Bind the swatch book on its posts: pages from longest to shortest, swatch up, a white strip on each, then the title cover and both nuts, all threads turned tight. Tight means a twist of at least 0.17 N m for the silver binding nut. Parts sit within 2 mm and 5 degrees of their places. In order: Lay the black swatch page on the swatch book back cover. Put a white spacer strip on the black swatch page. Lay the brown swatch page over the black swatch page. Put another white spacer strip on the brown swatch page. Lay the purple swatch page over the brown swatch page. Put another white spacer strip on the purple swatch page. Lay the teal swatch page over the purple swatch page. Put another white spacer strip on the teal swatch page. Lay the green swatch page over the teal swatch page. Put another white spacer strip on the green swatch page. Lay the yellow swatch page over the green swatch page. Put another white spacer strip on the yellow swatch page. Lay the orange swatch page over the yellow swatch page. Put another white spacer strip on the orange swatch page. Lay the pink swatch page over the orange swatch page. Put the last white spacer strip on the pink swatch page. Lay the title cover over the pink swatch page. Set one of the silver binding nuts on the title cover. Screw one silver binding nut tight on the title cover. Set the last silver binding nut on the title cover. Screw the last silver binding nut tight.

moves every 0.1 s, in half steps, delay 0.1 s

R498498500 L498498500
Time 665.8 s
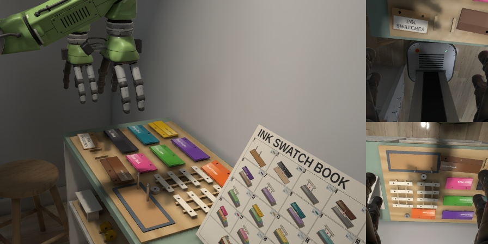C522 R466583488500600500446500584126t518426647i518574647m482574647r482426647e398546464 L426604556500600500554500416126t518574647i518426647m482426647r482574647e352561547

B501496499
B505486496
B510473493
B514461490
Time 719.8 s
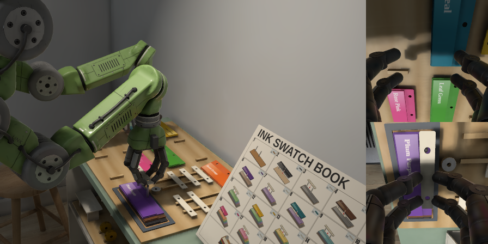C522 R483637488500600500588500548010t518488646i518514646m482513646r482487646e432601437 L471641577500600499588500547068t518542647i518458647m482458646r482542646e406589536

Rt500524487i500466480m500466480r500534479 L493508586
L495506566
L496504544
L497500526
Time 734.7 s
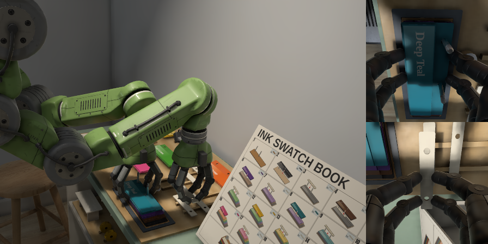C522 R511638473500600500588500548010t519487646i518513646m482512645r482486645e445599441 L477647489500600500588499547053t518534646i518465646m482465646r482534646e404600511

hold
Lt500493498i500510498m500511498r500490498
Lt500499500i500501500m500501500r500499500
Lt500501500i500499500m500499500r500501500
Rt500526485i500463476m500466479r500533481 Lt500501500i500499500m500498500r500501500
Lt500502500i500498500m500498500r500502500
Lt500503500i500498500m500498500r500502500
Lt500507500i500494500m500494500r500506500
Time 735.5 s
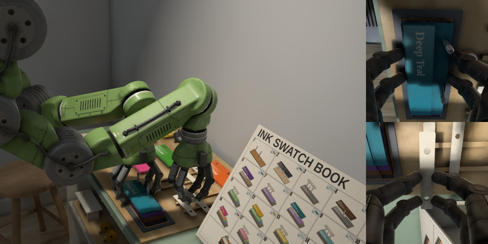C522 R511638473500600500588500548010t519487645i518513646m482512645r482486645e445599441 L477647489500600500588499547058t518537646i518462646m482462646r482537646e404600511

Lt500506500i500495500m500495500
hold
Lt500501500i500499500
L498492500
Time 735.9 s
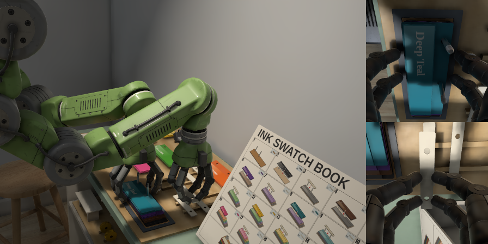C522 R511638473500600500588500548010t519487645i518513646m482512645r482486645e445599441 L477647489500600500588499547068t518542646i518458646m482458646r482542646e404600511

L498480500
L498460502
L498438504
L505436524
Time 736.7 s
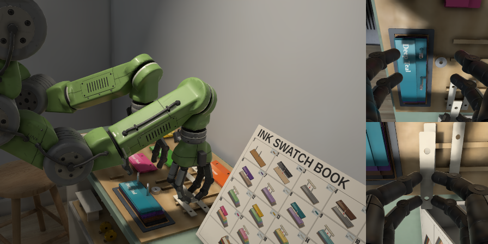C522 R510638473500600500588500548010t519487645i518513646m482512645r482486645e444599441 L481633505500600500588500548068t518542646i518458646m482458646r482542646e407593515

R459482520 L526514607
R443480528 L524520607
R430482537 L524520607
R420488543 L526522607
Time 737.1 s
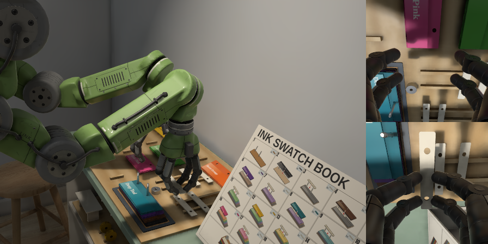C522 R500634479501600500588499548010t519487645i518513646m482512645r482486645e438598440 L487637527500600499588501548068t518542646i518458646m482458646r482542646e412593521

R418496543 L526522605
R426502537 L524518595
R441508532 L519514579
R459512520 L514510557
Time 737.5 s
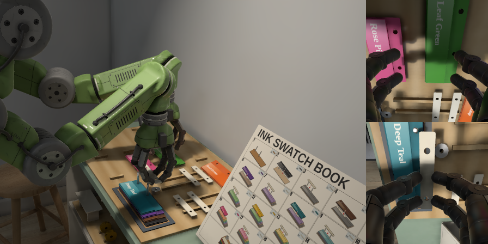C522 R485634487501600500588499548010t519487645i518513646m482512645r482486645e432599438 L492641547499600499588501548068t518542646i518458646m482458646r482542646e418592529

R480514509 L509506536
R492512504 L503502518
R498506500500500502500 L500500506
R498500500
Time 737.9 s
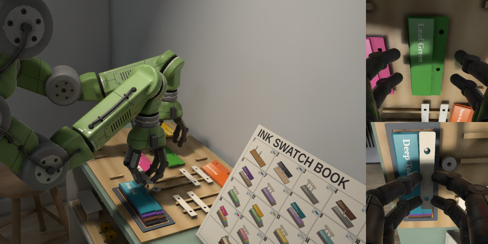C522 R483637488500600500588500548010t519487645i518513646m482512645r482486645e432601437 L493642552500600500588500548068t518542646i518458646m482458646r482542646e420591531

hold
hold
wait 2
L500498498
hold
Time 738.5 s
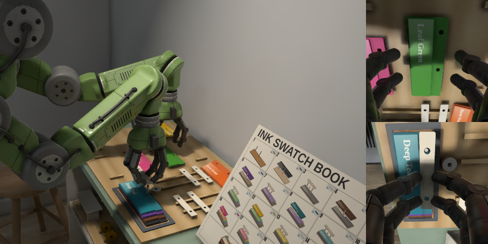C522 R483637488500600500588500548010t519487645i518513646m482512645r482486645e432601437 L493642552500600500588500548068t518542646i518458646m482458646r482542646e420591531

Rr500533482
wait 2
R498502498500496500500
R500504498500492500500
R500506500
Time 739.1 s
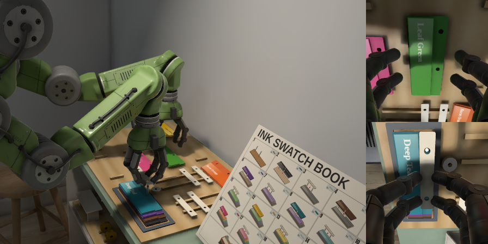C522 R483637488500600500586500551010t519487645i518513646m482512645r482486646e432601437 L493642552500600500588500548068t518542646i518458646m482458646r482542646e420591531

R498506500e498500498
R498506500e496498496
R498506500e496498496
Re498500498
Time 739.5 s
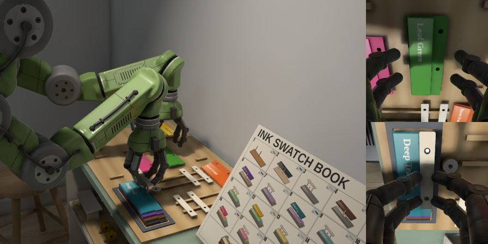C522 R483639488500600500586500551010t519487645i518513646m482512645r482486646e431601437 L493642552500600500588500548068t518542646i518458646m482458646r482542646e420591531

hold
hold
R500500498 L498508500e502514500
R500504498 L498516500
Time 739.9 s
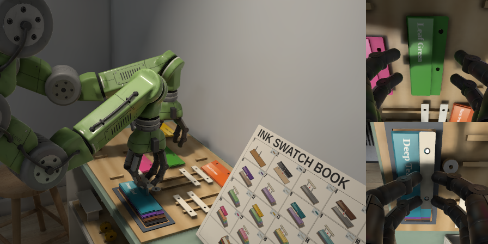C522 R483639488500600500586500551010t519487645i518513646m482512645r482486646e431601437 L493643552500600500588500548068t518542646i518458646m482458646r482542646e420592531

R498510500 L498524500
R498512500 L498524500
R498518500 L498524498500498500500
R498518500 L498518498
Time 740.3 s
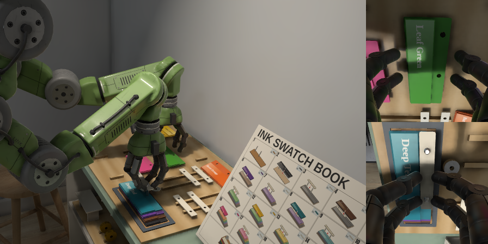C522 R483642488500600500586500551010t519487645i518513646m482512645r482486646e431603437 L493648552500600500587500549068t518542646i518458646m482458646r482542646e420594531

R498514500 L498512500
R500508498 L498508500
R498504498
hold
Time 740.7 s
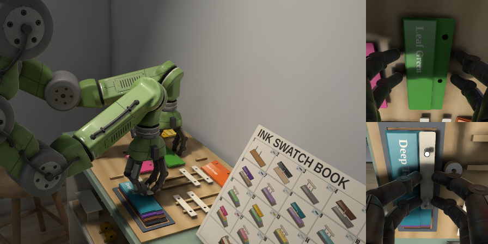C522 R483644488500600500586500551010t519487645i518513646m482512645r482486646e431604436 L493650552500600500587500549068t518542646i518458646m482458646r482542646e419595531

hold
Rt500514494i500479490m500482492r500518493
Rt500501500i500499500m500499500r500501500
Rt500499500i500501500m500501500r500499500
Rt500499500i500501500m500501500
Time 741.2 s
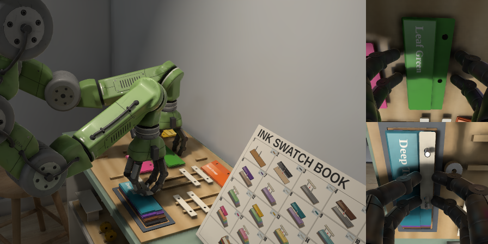C522 R483644488500600500586500551013t519486646i518515646m482514646r482484646e431604436 L493650552500600500587500549068t518542646i518458646m482458646r482542646e419595530

Rt500498499i500501499m500501499r500499499
Rt500498499i500502499m500502499r500498499
Rt500497500i500503500m500503500r500497500
Rt500498500
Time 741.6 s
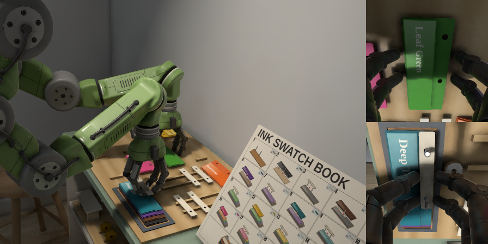C522 R483644488500600500586500551017t519483645i518517646m482516645r482482646e431604436 L493650552500600500587500549068t518542646i518458646m482458646r482542646e419595530

Rt500498501i500502501m500504501
Rt500498501i500502501
R500492500r500499500
R500480500t500498500m500502500
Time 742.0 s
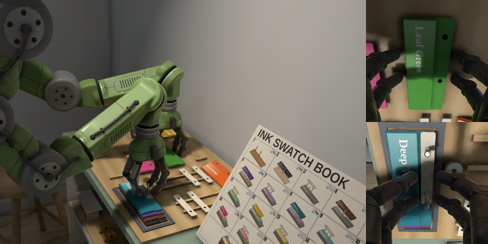C522 R483644488500600500586500551023t519480647i518520647m482519646r482480646e431604437 L493650552500600500587500549068t518542646i518458646m482458646r482542646e419595530

R502464502i500501500r500499501
R504448504
R525448517
R555464536
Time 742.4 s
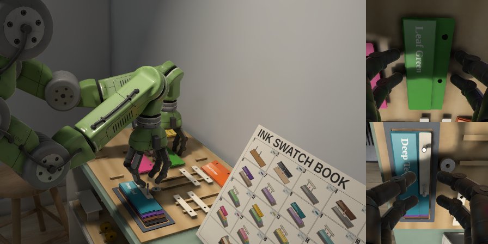C522 R485635490500600500586500551025t519479646i518520647m482521646r482479647e434599439 L493650552500600500587500549068t518542646i518458646m482458646r482542646e419595531

R576484553498502502500
R584498559498502504500
R586506559498502504500
R584512557498502504500
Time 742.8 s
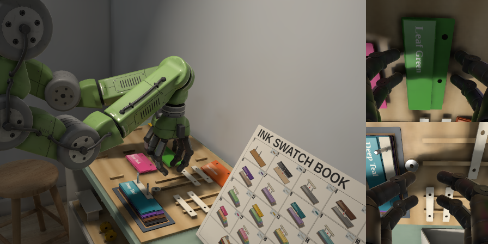C522 R502634501496600498586504550025t519479646i518521647m482521646r482479647e450595453 L493650552500600500587500549068t518542646i518458646m482458646r482542646e419595530

R584514555500502502500
R584516555500504502500
R584516557500504502500
R582516557500502502500
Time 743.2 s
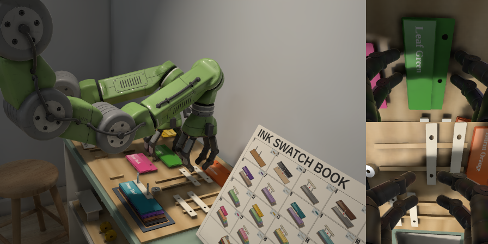C522 R520638513492600495587509548025t519479646i518521647m482521646r482479647e466590467 L493650552500600500587500549068t518542646i518458646m482458646r482542646e419595530

R574512551500502502500
R562510542500502500500
R545508530500502500500
R527504519502502498500
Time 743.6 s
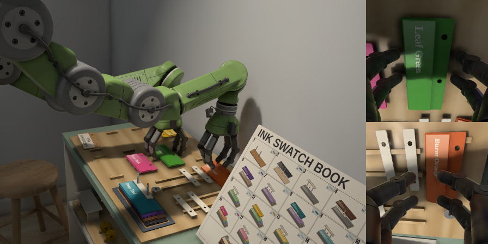C522 R533640522490599493587512547025t519479646i518521647m482521646r482479647e480578476 L493650552500600500587500549068t518542646i518458646m482458646r482542646e419595530

R514502509
R504500502
hold
hold
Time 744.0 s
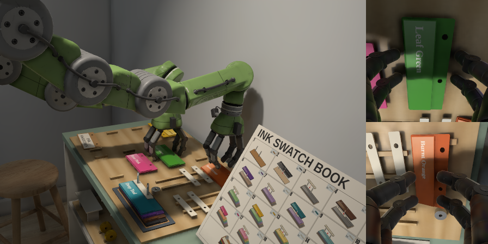C522 R535641523491599494588511546025t519479646i518521647m482521646r482479647e481576477 L493650552500600500587500549068t518542646i518458646m482458646r482542646e419595530

hold
R498508498504500496500e494524496 Le504508502
R496516498506500492500
R494520496
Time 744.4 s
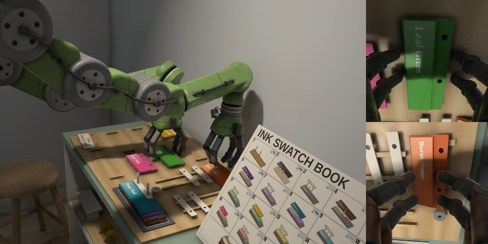C522 R535643523493600497588508547025t519479646i518521647m482521646r482479647e479581476 L493650552500600500587500549068t518542646i518458646m482457646r482542646e419596530

R498514498
R498516498500500498500
R498514500
R498510500
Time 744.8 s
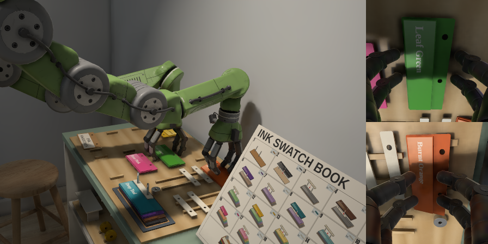C522 R535646523495600497588506547025t519479646i518521647m482521646r482479647e478583476 L493650552500600500587500549068t518542646i518458646m482457646r482542646e419596530

R498506498
R498506498
R500504498
R502504500
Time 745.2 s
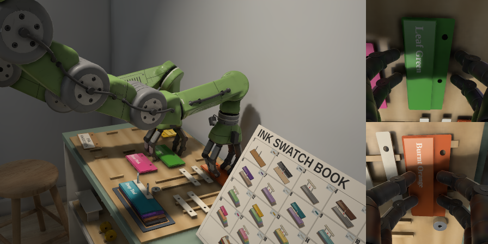C522 R535647523495600497588506547025t519479646i518520646m482521646r482479647e479582476 L493650552500600500587500549068t518542646i518458646m482457646r482542646e419596530

R504502502
R508502502i500502500r500501499
R510502504i500503501m500501501
R508502504
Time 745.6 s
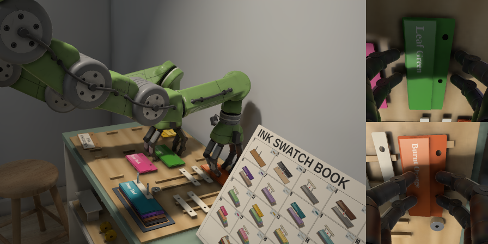C522 R537647524495600497588506546024t519479646i518519646m482520646r482478646e481580477 L493650552500600500587500549068t518542646i518458646m482457646r482542646e419596530

R508502504i500503501
R506502502i500503501r500502500
R504500500i500501500
R500496498i500499500
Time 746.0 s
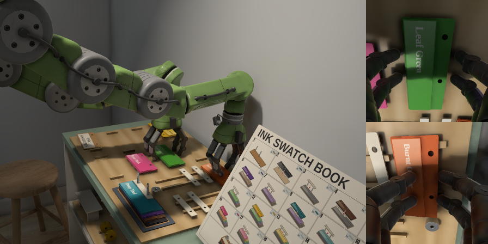C522 R538648525495600497588506546027t519479646i518522647m482521647r482478646e482577478 L493650552500600500587500549068t518542646i518458646m482457646r482542646e419596530

R498490498
R494484498
R490480496502500498500r500500501
R482478489502498496500
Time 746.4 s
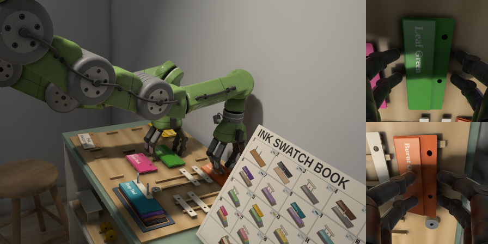C522 R538645525495600498588505547026t519479646i518521647m482521647r482480646e481579477 L493650552500600500587500549068t518542646i518458646m482457646r482542646e419596530

R473480485502498496500r500499500
R459486480
R451494476500500498500
R453498476500500496500
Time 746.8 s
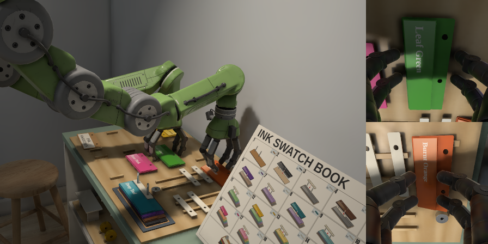C522 R531643521498600499588502547026t519479646i518521647m482521647r482479646e473588472 L493650552500600500587500549068t518542646i518458646m482457646r482542646e419596530

R461498478502498496500
R471498485
R478500489
hold
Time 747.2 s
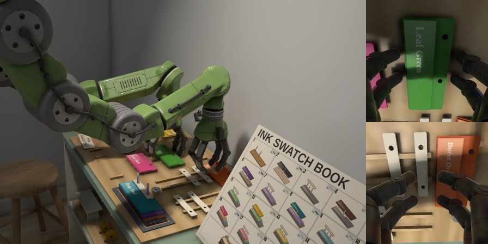C522 R524642518500600501588500548026t519479646i518521647m482521647r482479646e467594468 L493650552500600500587500549068t518542646i518458646m482457646r482542646e419596530

hold
hold
R488498494
R480498489
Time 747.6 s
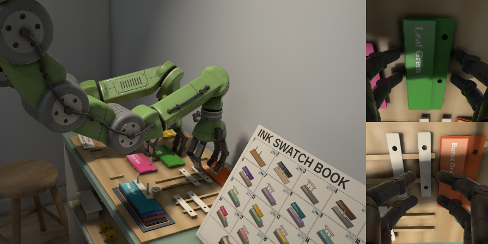C522 R524642518500600500588500548026t519479646i518521647m482521647r482479646e467595468 L493650552500600500587500549068t518542646i518458646m482457646r482542646e419596530

R473500483
R469500481
R465506481
R465512481
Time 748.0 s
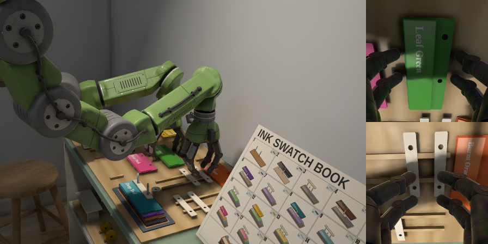C522 R518643514500600500588500548026t519479646i518521647m482521647r482479646e462598464 L493650552500600500587500549068t518542646i518458646m482457646r482542646e419596530

R475522485
R486526493
R494526498
R498520500
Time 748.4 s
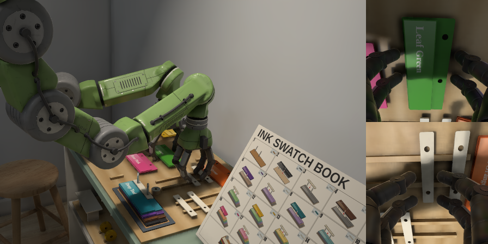C522 R514648513500600500588500548026t519479646i518521647m482521647r482479646e459602462 L493650552500600500587500549068t518542646i518458646m482457646r482542646e419596530

R500514498
R498508498500500498500
hold
hold
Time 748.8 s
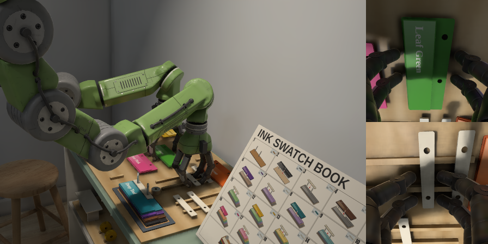C522 R514650513500600500588500548026t519479646i518521647m482521647r482479646e458602461 L493650552500600500587500549068t518542646i518458646m482457646r482542646e419596530

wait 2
Rt500502500i500497500m500497500r500502500 Lt500497500i500503500m500503500r500497500
Rt500504500i500495500m500494500r500505500 Lt500491500i500509500m500509500r500492500
Rt500504500i500494500 Lt500488500i500512500m500512500r500488500
Rt500504500i500494499m500494499r500505500 Lt500488500i500512500m500512500r500488500
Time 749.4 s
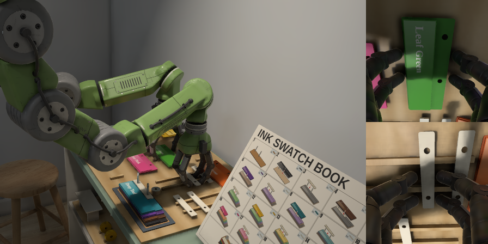C522 R514650513501600500588499548021t519482646i518519647m482517647r482482647e458602461 L493650552500600500587500549055t518535647i518464647m482464647r482536646e419596530

Rt500504500i500494499r500505500 Lt500499500i500501500m500501500r500496500
Rt500502500i500497499m500499500r500501500 Lt500495499i500509499m500508499r500493499
Rt500506498i500488496m500488496r500511496 Lt500490497i500517496m500517496r500485496
Rt500516492i500475488m500474487r500525488 Lt500485496i500523494m500523494r500480495
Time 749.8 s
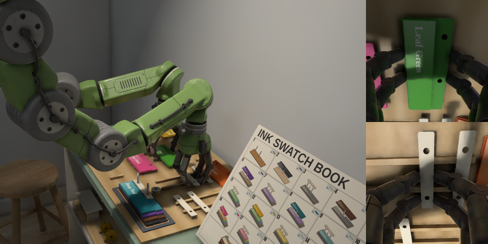C522 R514650513500600500588500548014t519485646i518515646m482515647r482485646e458602461 L493650552500600500587500549053t518534647i518465647m482465647r482534647e419596530

Rt500525486i500464478m500462477r500537478 Lm500522495r500480495
Rt500525486i500465478r500536477 Li500521495m500521495
R500496500 L498496498
R500488500i500466479r500536478 L498488498
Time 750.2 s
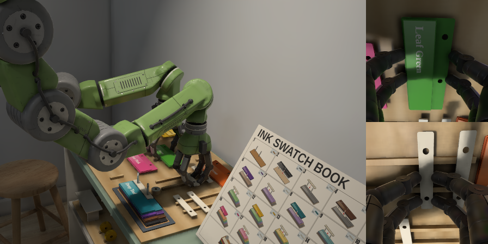C522 R514650513500600500588500548010t519487645i518513645m482513646r482486645e458602461 L493650552500600500587500549052t518534646i518465646m482465646r482534646e419596530

R498478496 L496476494
R497466482 L489462482
R495460466 L477452463
R494466440 L462452440
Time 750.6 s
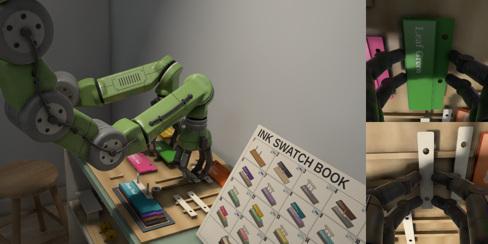C522 R514644509500600500588499548010t519487645i518513645m482513646r482486645e457602460 L491643549500600500587499549052t518534646i518465646m482465646r482534646e417595529

R493478418 L451456420
R492486406 L448462408
R492486406 L452468402
R494488408 L460480398
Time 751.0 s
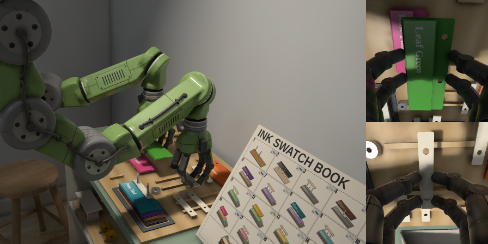C522 R512640491501600501588499548010t519487645i518513645m482513646r482486645e452603450 L481635531501600501587499549052t518534646i518465646m482465646r482534646e407595522

R493490412e487500477 L468490395e473488471
R495492424e491506482 L478496391e483488473
R494494440 L486498389
R496496460 L494500390
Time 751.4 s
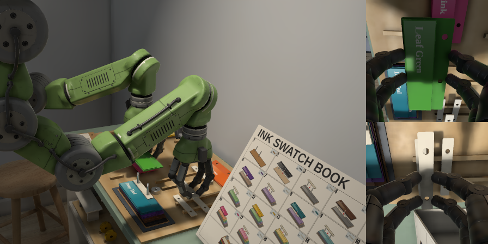C522 R511639476500600501588499548010t519487645i518513645m482513646r482486645e447604443 L476634509500600501587499549052t518534646i518465646m482465646r482534646e403594516

R497496476e496498494 L500500394e515496473
R498498490 L503504412
L505508432
L502512460
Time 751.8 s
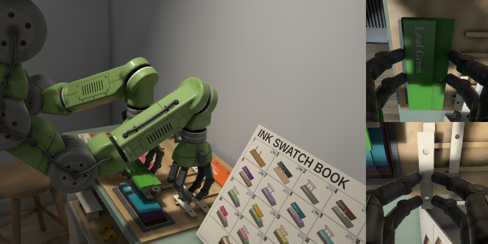C522 R511638473500600500588500548010t519487645i518513645m482513646r482486645e446604442 L477635490500600501587500549052t518534646i518465646m482465646r482534646e406594511

L499512482
L498508494
hold
hold
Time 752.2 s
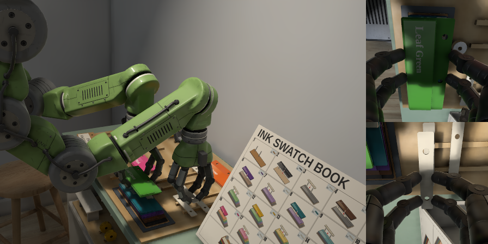C522 R511638473500600500588500548010t519487645i518513645m482513646r482486645e446604442 L477637488500600500587500549052t518534646i518465646m482465646r482534646e407595510

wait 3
L496498502
hold
hold
L498500502
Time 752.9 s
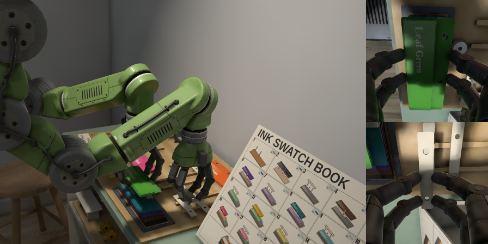C522 R511638473500600500588500548010t519487645i518513645m482513646r482486645e446604442 L477637488500600500587500549052t518534646i518465646m482465646r482534646e406595510

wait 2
L498502500
L498504500
L498506500
L498504500
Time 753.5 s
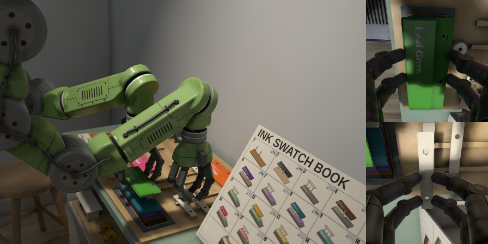C522 R511638473500600500588500548010t519487645i518513645m482513646r482486645e446604442 L477637488500600500587500549052t518534646i518465646m482465646r482534646e406595510

L498504500
L498504500
hold
hold
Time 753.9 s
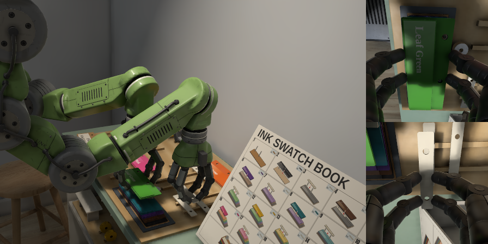C522 R511638473500600500588500548010t519487645i518513645m482513646r482486645e446604442 L477639488500600500587500549052t518534646i518465646m482465646r482534646e406596510

L498500500
hold
hold
L498500500
L498504500500502500500
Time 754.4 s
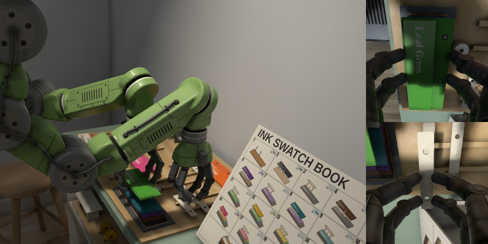C522 R511638473500600500588500548010t519487645i518513645m482513646r482486645e446604442 L477639488500600500587500549052t518534646i518465646m482465646r482534646e406596510

L498510500
L498512500
L498516500
L498522500
